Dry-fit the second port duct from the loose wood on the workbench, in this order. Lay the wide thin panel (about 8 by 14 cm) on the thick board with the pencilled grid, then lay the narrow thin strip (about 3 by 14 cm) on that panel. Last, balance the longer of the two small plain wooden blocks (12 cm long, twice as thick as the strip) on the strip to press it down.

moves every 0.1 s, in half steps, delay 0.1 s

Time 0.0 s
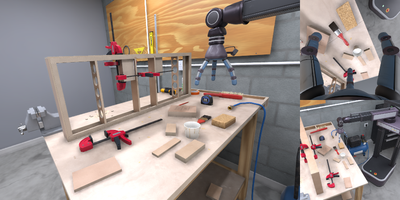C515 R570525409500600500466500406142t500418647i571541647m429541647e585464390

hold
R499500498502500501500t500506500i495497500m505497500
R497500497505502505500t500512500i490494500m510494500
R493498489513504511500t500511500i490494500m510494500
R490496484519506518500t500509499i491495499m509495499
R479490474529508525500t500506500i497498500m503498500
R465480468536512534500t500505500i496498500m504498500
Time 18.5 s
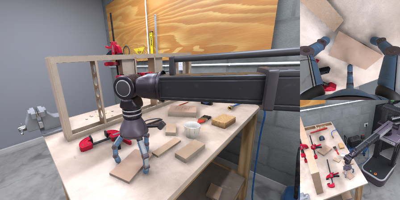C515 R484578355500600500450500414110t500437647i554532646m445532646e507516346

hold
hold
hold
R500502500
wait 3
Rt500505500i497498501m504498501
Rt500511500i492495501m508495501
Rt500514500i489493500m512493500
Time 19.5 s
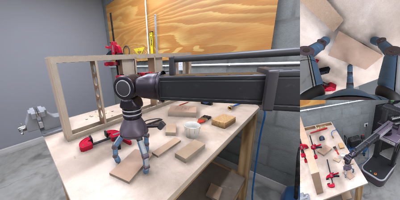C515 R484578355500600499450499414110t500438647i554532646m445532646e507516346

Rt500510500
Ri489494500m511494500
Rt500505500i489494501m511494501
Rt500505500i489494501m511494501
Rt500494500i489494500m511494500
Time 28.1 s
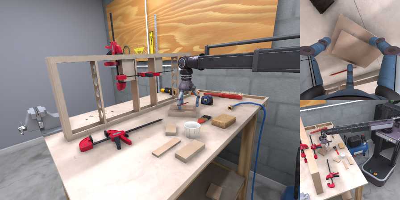C515 R551566458500600500405500532105t500439647i553531647m448530647e565505438

R500480500e499480498
hold
hold
R499502498500502500500t500502500
R501500496505502503500t500508500i495497500m505497500
R500500494510502506500t500513500i490494500m510495500
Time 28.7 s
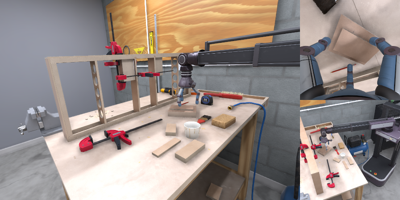C515 R551563458500600500405500532105t500440647i553531647m448530647e565501438

R499496488518504512500t500510500i490494500m510494500
R495494483525506518500i490494500m510494500
R493484473536508528500t500503500i491495500m509495500
R490472463546510535500t500503500i496497500m504498500
R485452450553512546500t500504500i496498500m504498500
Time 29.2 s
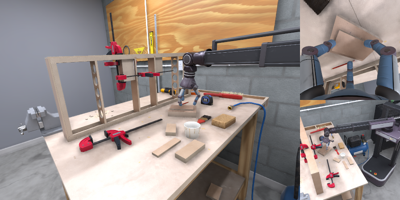C515 R550561456489598516407485534076t500452647i540523647m461523647e571501426

R478430440557510553500t500505500
R468412426556508558500t500502500i497498500
R461398415552508559500t500505499i493495499m508496499
R453398405542506557500t500502500i500499500m500500499
R446408394531502554500i501501500m499501500
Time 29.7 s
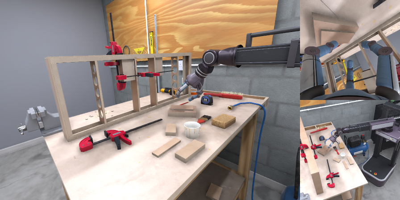C515 R544545442457572555426437525065t500458647i534520647m466520647e585501389

R440434381513500544500
R436462372497498536500
R434484364487496528500m499500500
R436498364479494522500
R441522367470496510500
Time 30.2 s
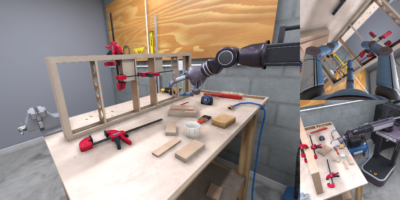C515 R529531415437548561452414519065t500459647i535520647m465521647e586501360

R445548374460498498500
R450578389451500478500
R457598406445502463500
R462604425442506451500
R466596441444508442500
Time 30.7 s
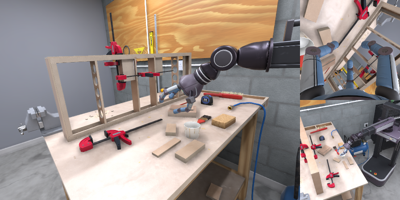C515 R517543387441569543448427545066t500459647i535520647m464521647e574501346

R471580454447510439500
R477562467451510440500
R479540476459510447500
R484522486468508455500
R489510490477506467500
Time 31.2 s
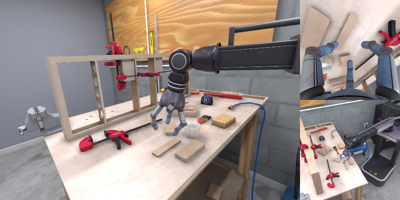C515 R512561375482598512431479569066t500459647i535520647m464521647e544501355

R493504496486506477500
R497502497492504486500
R498500499
hold
hold
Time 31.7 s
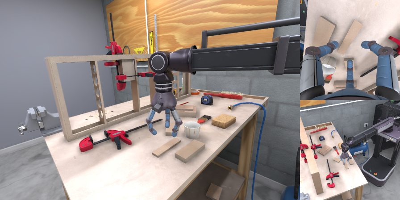C515 R511563374500600500432500573066t500459647i535520647m464521647e532501361

hold
R500502500
R500510500e501510502
R500526500e501526502
R500546500e499540502
R500560500e499550502
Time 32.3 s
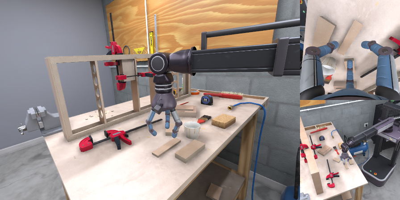C515 R511564374500600500432500573066t500459647i535520647m464521647e532503361

R500564500e499554502
R500560500e499552502
R500550500e499550502
R500532500e499532502
R500512500
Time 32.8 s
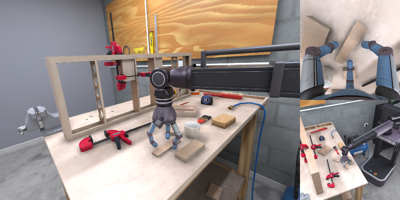C515 R511576374500600500432500573066t500459647i535520647m464521647e532515361

hold
R498502501
hold
R500502500
hold
